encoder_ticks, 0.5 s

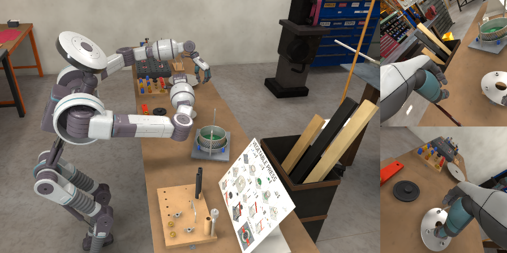R joints 104 4 -78 85 67 -63 1, 697 320 88, 12 -3 -99, 24 97 0, 82, tips 22 7 153, 30 106 155, 5 114 155. L joints 117 54 -80 68 106 -67 -34, 883 415 193, 0 1 -100, -71 71 0, 16, tips 21 -40 153, 30 -76 155, 6 -76 155. Torso joints 434. Base. Camera 163 -1484 1107, 27 80 -54, 95 -31 3
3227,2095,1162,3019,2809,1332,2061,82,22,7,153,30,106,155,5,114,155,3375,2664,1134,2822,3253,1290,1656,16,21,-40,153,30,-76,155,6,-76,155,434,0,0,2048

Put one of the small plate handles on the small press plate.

3223,2091,1156,3012,2808,1328,2059,70,21,9,153,30,109,155,6,109,155,3375,2664,1134,2822,3253,1290,1656,16,21,-40,153,30,-76,155,6,-77,154,434,0,0,2048
